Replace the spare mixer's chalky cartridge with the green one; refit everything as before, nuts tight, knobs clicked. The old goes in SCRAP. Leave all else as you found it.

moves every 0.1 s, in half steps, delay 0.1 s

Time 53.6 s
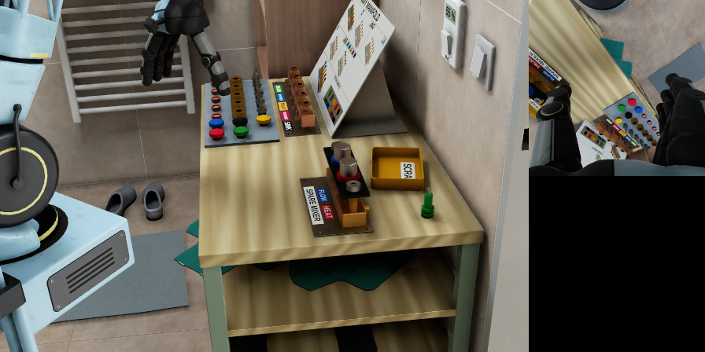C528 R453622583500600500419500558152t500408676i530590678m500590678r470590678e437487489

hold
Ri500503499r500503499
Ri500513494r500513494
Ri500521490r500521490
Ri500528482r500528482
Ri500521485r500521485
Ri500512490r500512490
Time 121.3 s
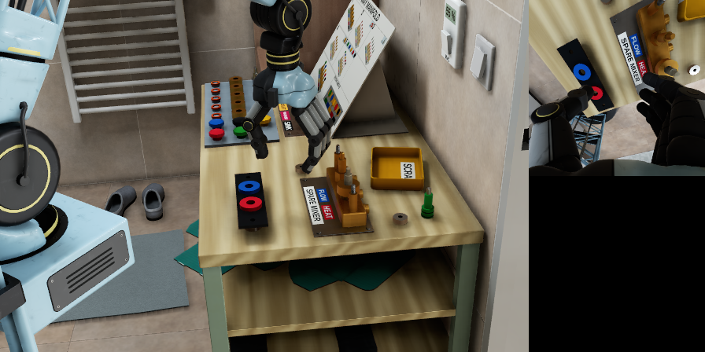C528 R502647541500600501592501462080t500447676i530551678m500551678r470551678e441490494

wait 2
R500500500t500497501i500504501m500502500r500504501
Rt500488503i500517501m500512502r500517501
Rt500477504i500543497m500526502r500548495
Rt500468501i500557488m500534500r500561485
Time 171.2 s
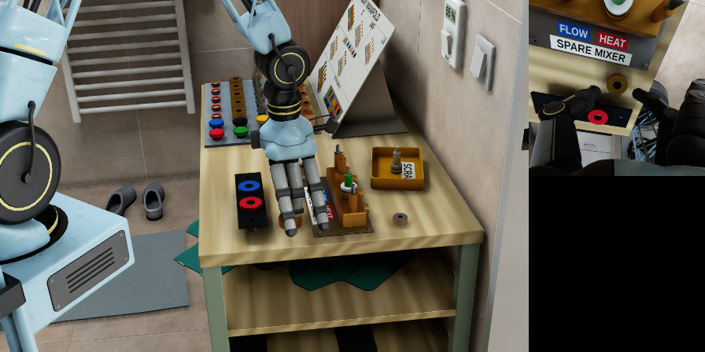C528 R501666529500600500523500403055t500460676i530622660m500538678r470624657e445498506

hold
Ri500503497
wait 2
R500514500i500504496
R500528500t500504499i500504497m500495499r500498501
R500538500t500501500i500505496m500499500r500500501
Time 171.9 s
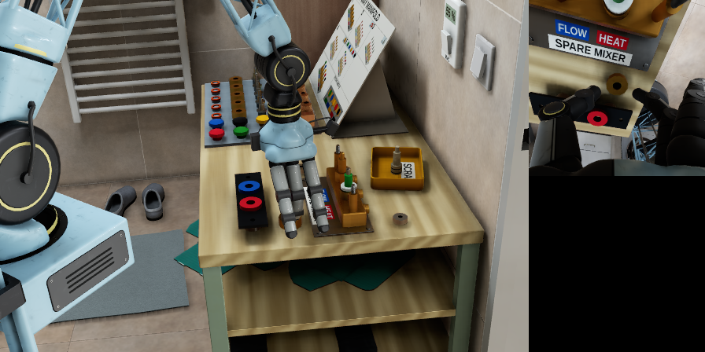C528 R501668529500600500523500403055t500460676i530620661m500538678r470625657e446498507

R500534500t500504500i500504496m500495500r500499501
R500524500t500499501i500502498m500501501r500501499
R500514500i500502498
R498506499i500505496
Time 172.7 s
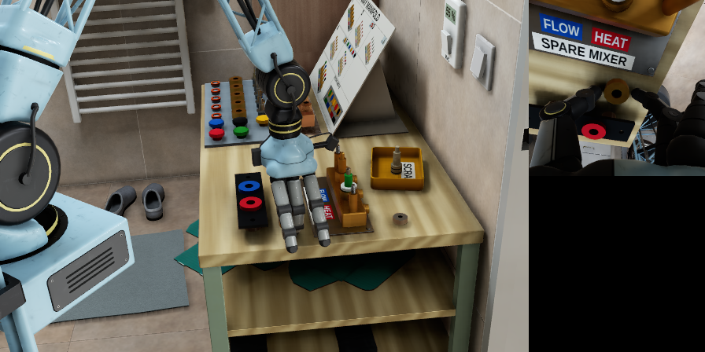C528 R501675529500600500523500403052t500461676i530625656m500536678r470625656e451503510

Rm500501500
hold
Ri500501500m500502500
Rt500502500m500499500
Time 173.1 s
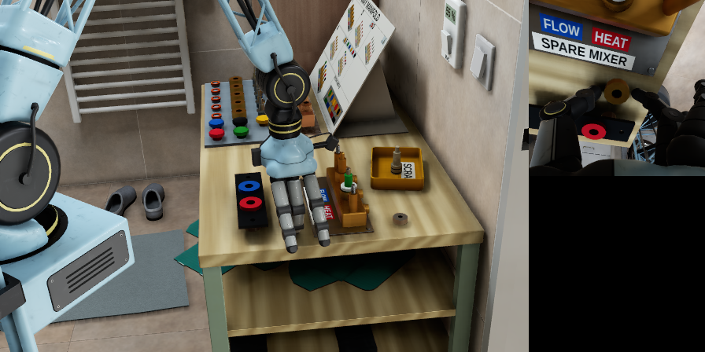C528 R501675529500600500523500403052t500461676i530624657m500536678r470625657e451503510

R500500500t500506500m500495500
R500498500t500509500m500492501
Rt500501500m500499500
Rt500507498i500498502m500491498r500498502
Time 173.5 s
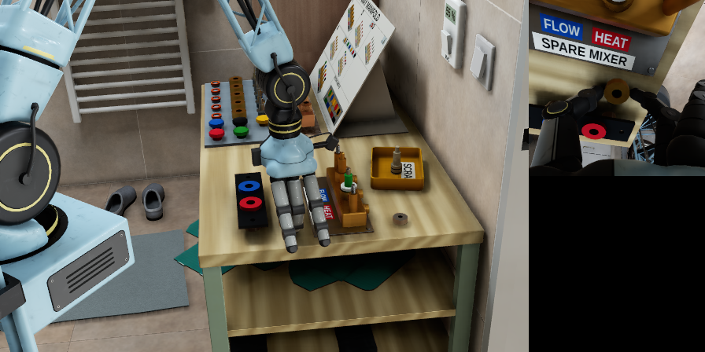C528 R501675529500600500523500403042t500466676i530625657m500532678r470625657e451503510

Rt500512497i500494505m500483495r500494505
Rt500516496i500491508m500477493r500491508
R499498497t500515496i500491507r500491507
R501492498500498500500t500515496i500492506r500492506
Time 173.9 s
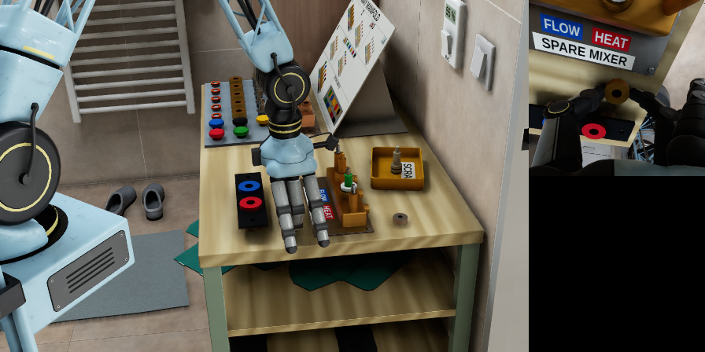C528 R501675529500600500523500403038t500468676i530619662m500529677r470618663e451503510

R506476500500488500500i500492506m500479493r500492506
R513456505500476500500i500492505r500492505
R525428508500456500500i500492505m500478493r500492505
R537408511500436500500
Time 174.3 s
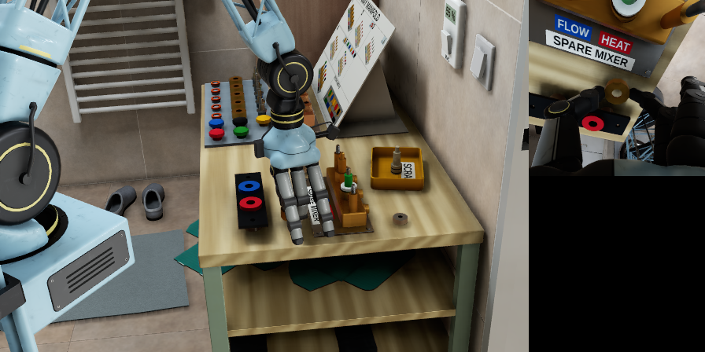C528 R503669529500600500535500406038t500469676i530609669m500529677r470609670e449500507

R549402511500418500500i500493504r500494504
R555410514500408500500i500493504r500494503
R557436515500404500500
R556464516500404500500
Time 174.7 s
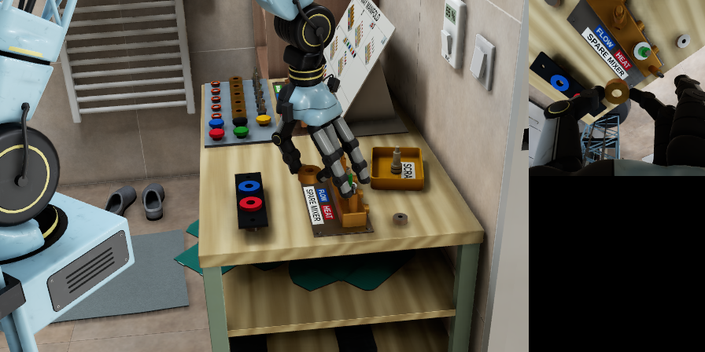C528 R513649532500600501582500443038t500469676i530601674m500529677r470601674e446493496

R556486516500402500500i500497501r500497501
R556496516500402500500r500496502
R551498512500412500500
R545500512501424498500i500497501r500496501
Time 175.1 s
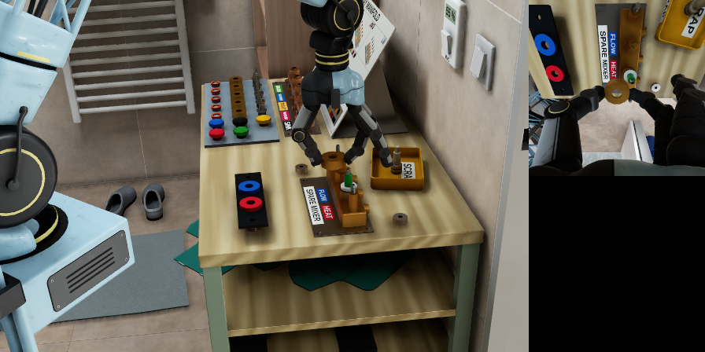C528 R525647535499600500600501509038t500469676i530597675m500529677r470597675e455495490

R533502509501444498500
R519508506500464500500
R510508502500482500500
R504504502500492500500
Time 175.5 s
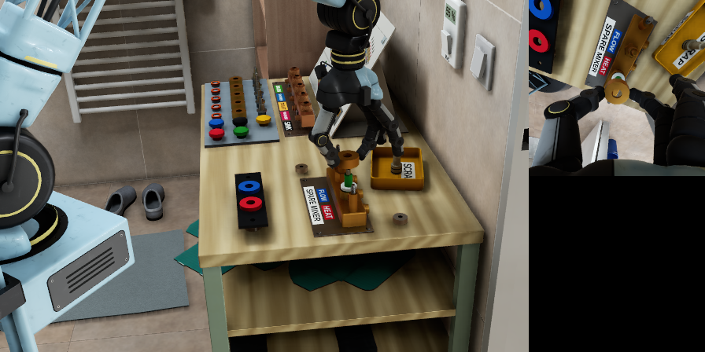C528 R531648537499600500590501544038t500469676i530595676m500529677r470594676e462498489

R502500501501496498500
hold
hold
hold
hold
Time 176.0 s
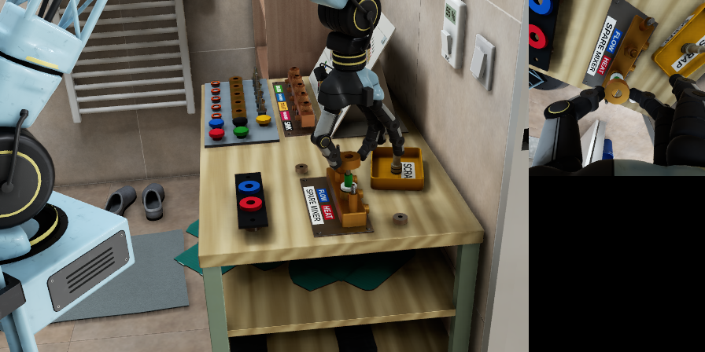C528 R531648537500600500589500546038t500469676i530595676m500529677r470594676e463498488

R498502499
R498504499
R500516500
R500526500
R500532500
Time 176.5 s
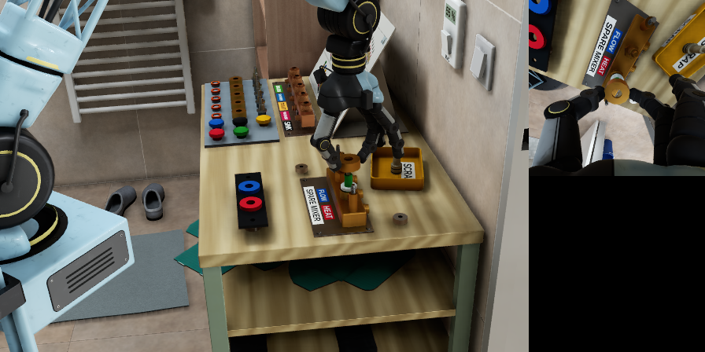C528 R531650537500600500589500546038t500469676i530595676m500529677r470594676e463499489

R500530500
R500530500
R498532499
R498530499
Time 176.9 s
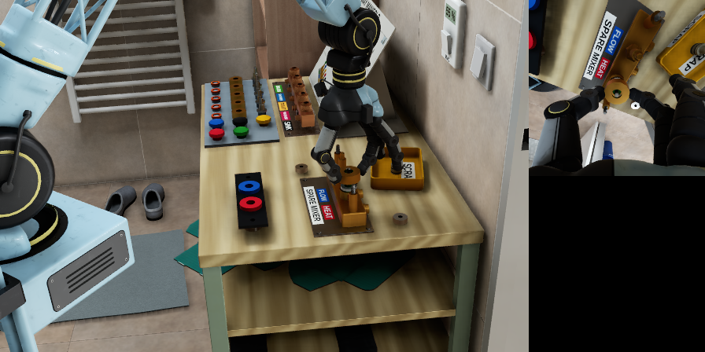C528 R531657537500600500589500546038t500469676i530595676m500529677r470594676e467502491

R500524500
R500518500
R500512500
R500506500
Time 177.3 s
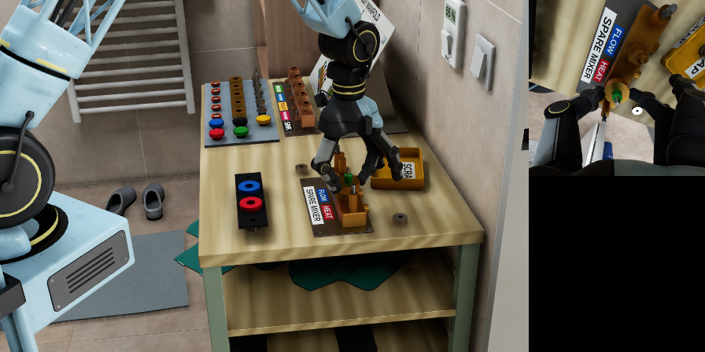C528 R531662537500600500589500546038t500469675i530595676m500530677r470594676e469504493

hold
hold
R500502500500518500500
R500502500500540500500
R500502500500568500500
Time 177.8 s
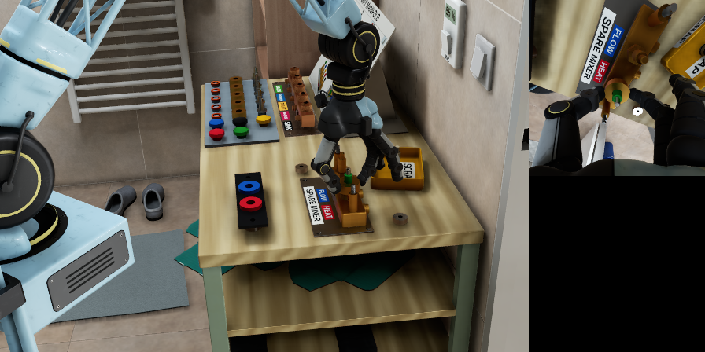C528 R531662537500600500590500543038t500469675i530595676m500530677r470594676e469505494

R500502500500588500500
R500502500500600500500e478502532
R500502500500602500500
R500502500500602500500
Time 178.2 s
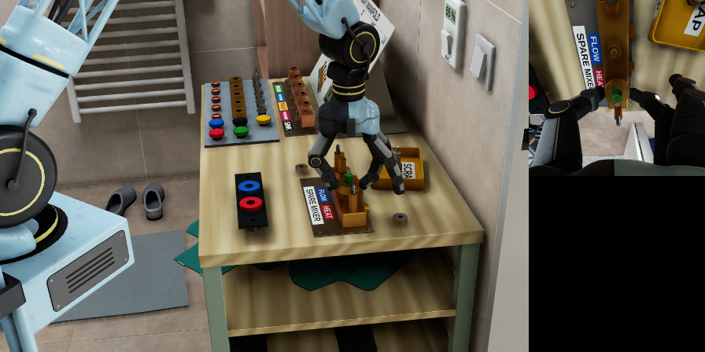C528 R531662537500600500599500487038t500469675i530595676m500530677r470594676e465505500

R500502500501594498500
R500502500501562498500
hold
hold
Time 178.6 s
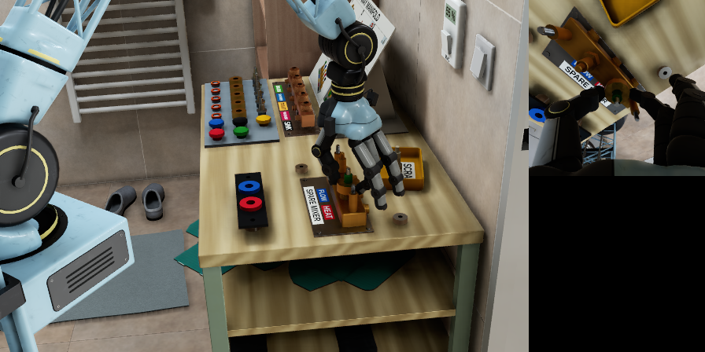C528 R531662537500600501574500432037t500469675i530595676m500530677r470594676e460505506

hold
Rt500507498m500489497
Rt500499500m500499500
Rm500501500
R500502500500494500500
R500502500500458500500t500499500m500501500
R501502498498416499500i500502499m500501500r500502499
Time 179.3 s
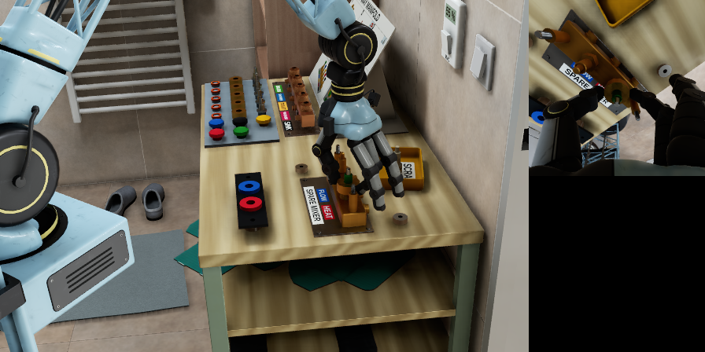C528 R531662537500600501573500432041t500467676i530595676m500531678r470594676e460505506

R503500497498394499500t500495500i500504498m500504500r500504498
R502500501500394500500t500495500m500504500
R501500513500426500500t500496500m500503500
R499500530500468500500t500498500i500513493r500514493
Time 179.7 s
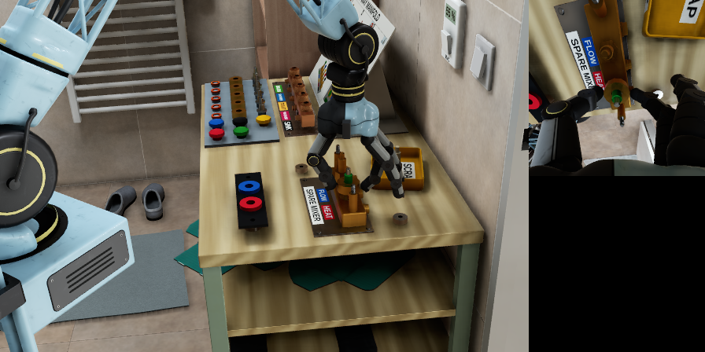C528 R531662537500600500600500492048t500464676i530598675m500534678r470597675e465505499

R485500537i500516490r500518490
R473500528i500516490r500516490
R480498490i500514490r500515489
R495500448i500510493
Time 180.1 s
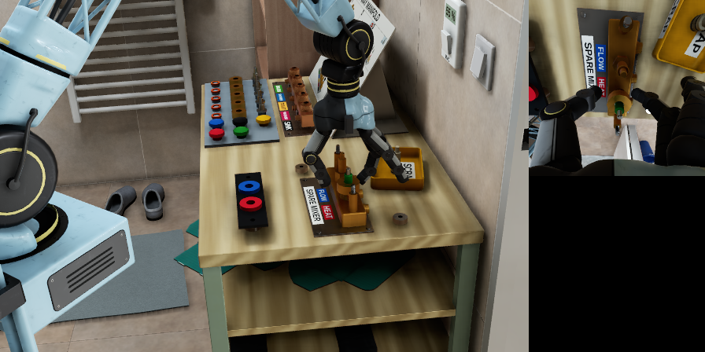C528 R528662543500600500600500507050t500462676i530612666m500536678r470612666e465505501

R485500420i500508493
R459500414i500505496r500504497
R496500451m500491499
R566500497m500491499r500502499
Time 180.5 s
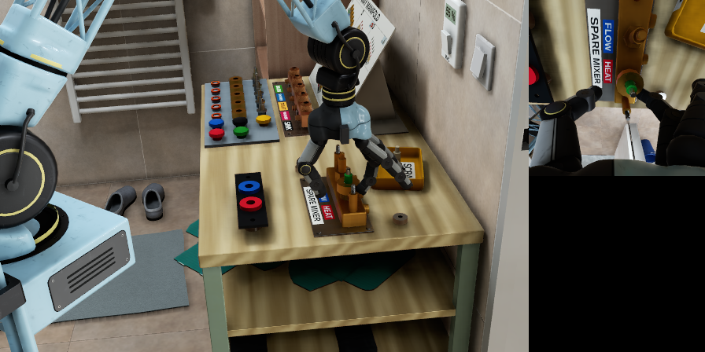C528 R525662530500600500600500507057t500462676i530623658m500542679r470622659e463501494

R579504539m500498500r500501499
R534502566
R516496582m500501500
R538498587
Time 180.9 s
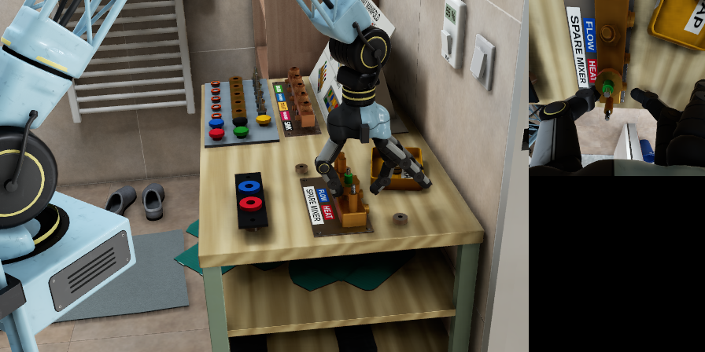C528 R534663534499600500600501507053t500458676i530624657m500535678r470624658e469506497

R507502551t500508499m500501500
R438500503t500512499
R422496459
R463498433t500502500
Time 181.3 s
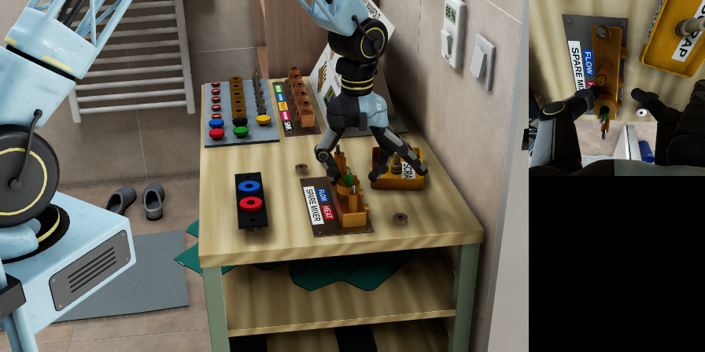C528 R533663545500600500600501506052t500461676i530624657m500536678r470624657e467508502

R481504419t500499500
R461502415
R494498450m500492499
R567500495m500490499
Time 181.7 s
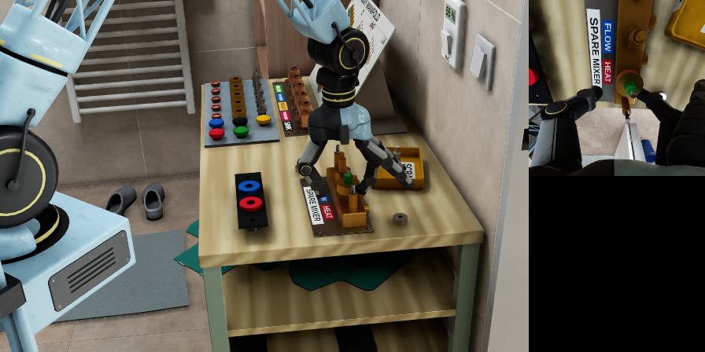C528 R525663530500600500600500506057t500463676i530624657m500543679r470624657e463501494

R579504539m500497500
R536502566m500500501
R516496582m500502500
R541498586m500501500
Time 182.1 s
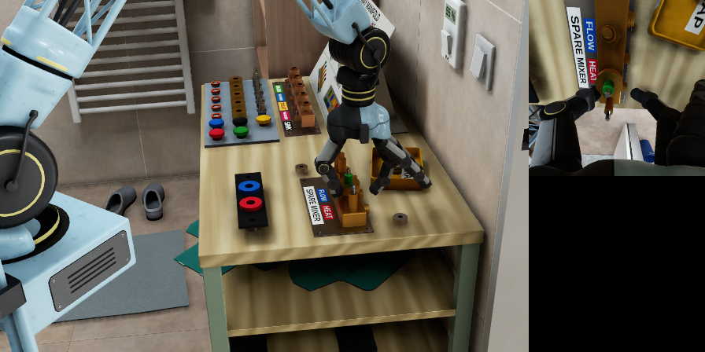C528 R534663534499600500600501507053t500458676i530624657m500535678r470624657e468506497

R507502551t500508499
R438502503t500511499
R422496459t500508499e467460469
R463496433t500502500e490468457
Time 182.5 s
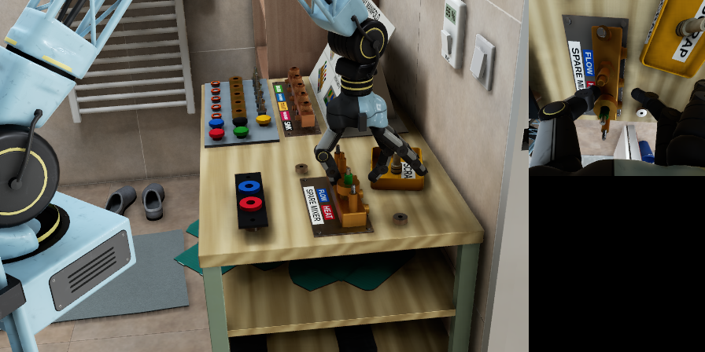C528 R532663545499600500600501506052t500461676i530624657m500536678r470624657e467508503

R482502417t500499500e495474453
R461502415e487470458
R496500451m500491499e503492476
R567500495m500490498e535522499
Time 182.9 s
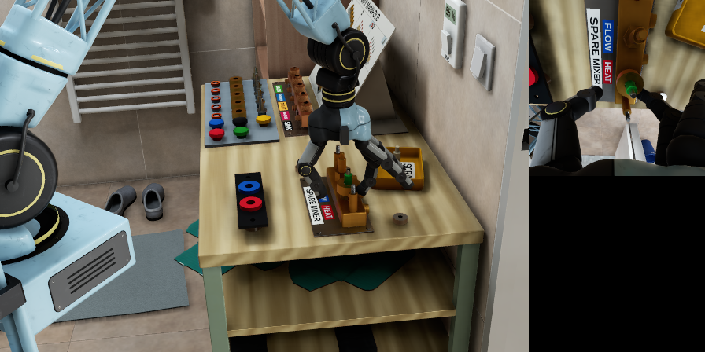C528 R524663530500600500600500506057t500463676i530624657m500543679r470624657e464501494

R580504537m500497499
R536500566m500501500
R517496580
R539498585
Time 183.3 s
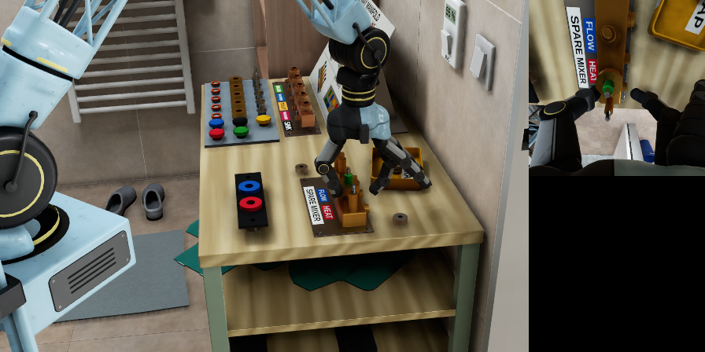C528 R534663534499600500600501506053t500458676i530624657m500534677r470624657e469506496

R507502551t500508499
R438502503t500512499
R422496459t500507499
R463496433t500502500
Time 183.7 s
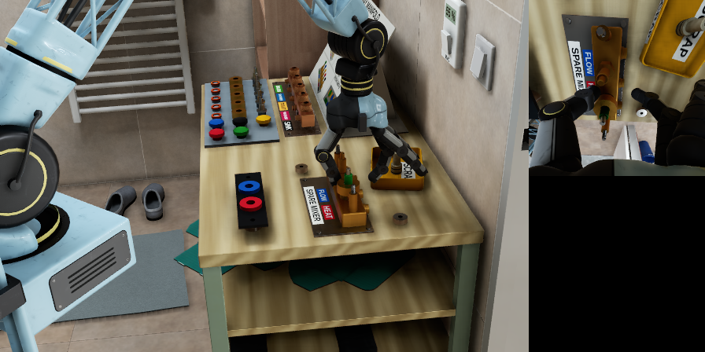C528 R532663545500600500600501506052t500461676i530624657m500536678r470624657e467508502

R484502418t500499500
R461502415m500494499
R496500451m500492499
R566500497m500491499
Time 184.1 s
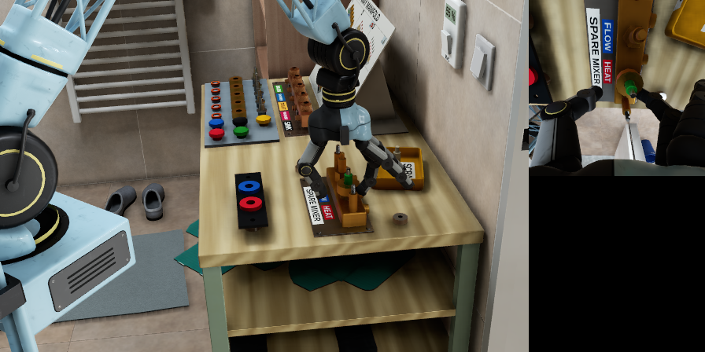C528 R525663530500600500600500506056t500463676i530624657m500542679r470624657e464501494

R579504539m500498500
R534502566
R517498580m500501500
R541498586
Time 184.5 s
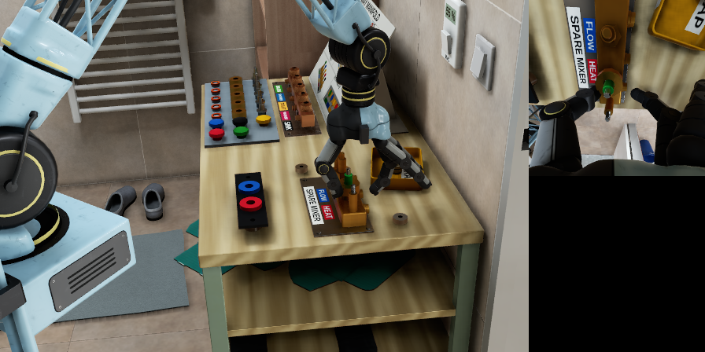C528 R534663534499600500600501506053t500459676i530624657m500535678r470624657e469506497

R507502551t500508499
R438502505t500512499
R418496488t500508499
R457496493t500502500
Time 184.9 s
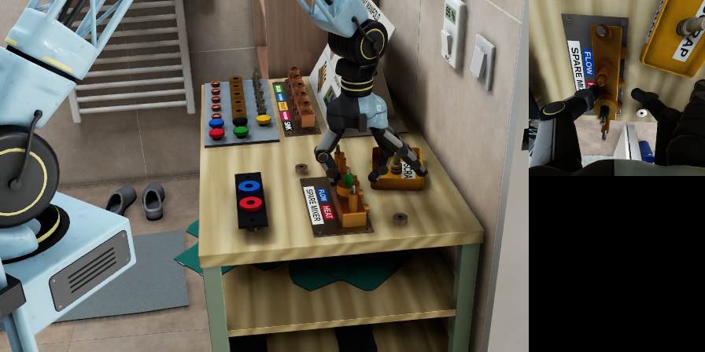C528 R532663545499600500600501506052t500461676i530624657m500536678r470624657e467508502

Rt500499500
R501502498
hold
hold
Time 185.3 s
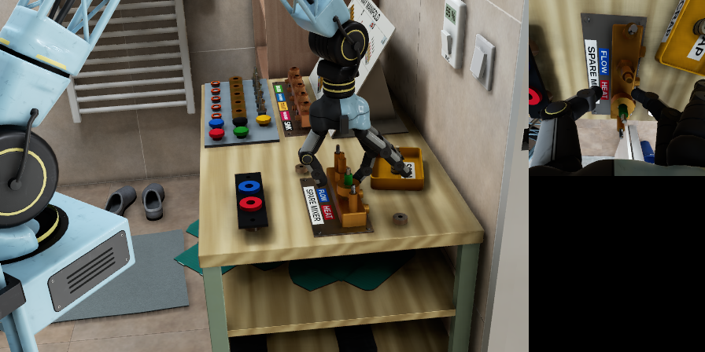C528 R527663544500600500600500506050t500463676i530624657m500536678r470624657e464506502

R505500467
R503500434
R481500414
R462500419
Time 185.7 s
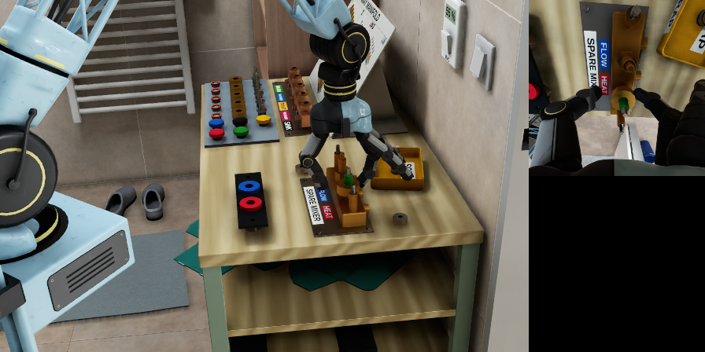C528 R528663538500600500600500507056t500462676i530624657m500542679r470624657e465504498

R510498461m500490499
R573498506m500492499
R572504545499500502500m500498500
R528502570m500501500
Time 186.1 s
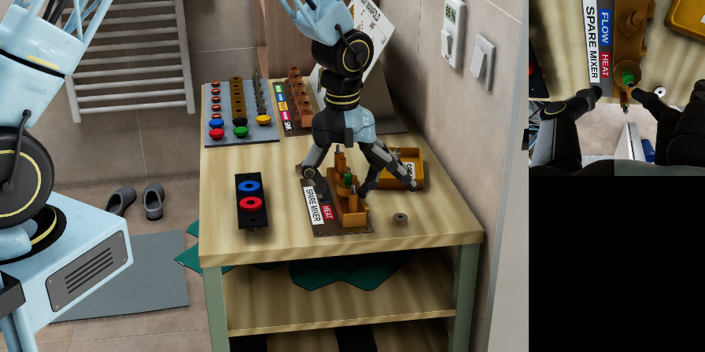C528 R531663529500600500600500506050t500462676i530624657m500535678r470624657e467503494

R520496584
R538498582
R495502543t500509499
R431500495t500512499
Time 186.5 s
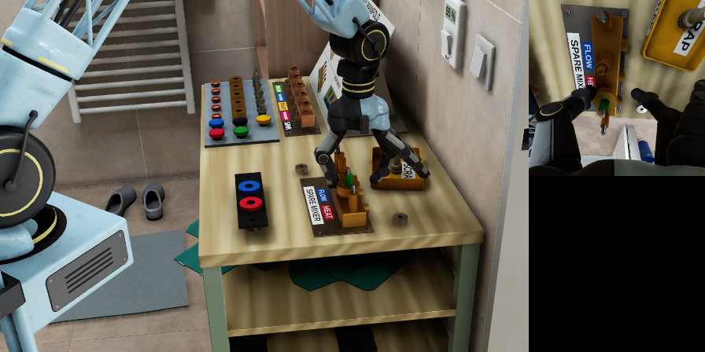C528 R537663544499600500600501507059t500453677i530624657m500535678r470624657e470510502

R428496453t500506499
R470498430t500501500
R480502416
R462500418
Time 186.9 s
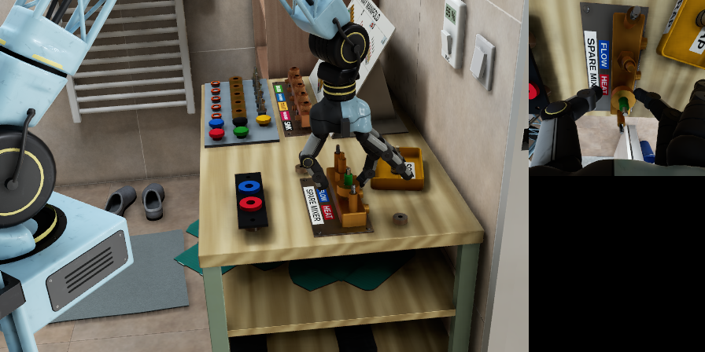C528 R528663538501600501600499507055t500463676i530624657m500541678r470624657e465504499

R508498458m500491499
R573500506m500492499
R572504545m500498500e539536520
R528502570
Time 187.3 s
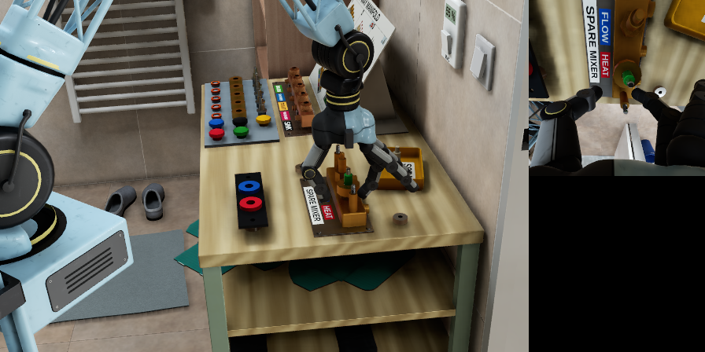C528 R531663529500600501600500507050t500463676i530624657m500535678r470624657e467503494

R521498582m500501500
R539500585
R495500543t500509499
R431498494t500512498
